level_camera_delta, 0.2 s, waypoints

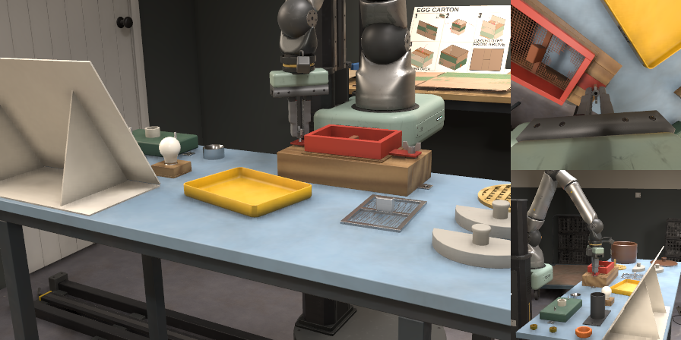R 78 297 1319, 0 100 0, -99 0 -13, 13. Base. Camera 385, -1 28 96, 100 4 0

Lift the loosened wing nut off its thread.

R500488499500497500487
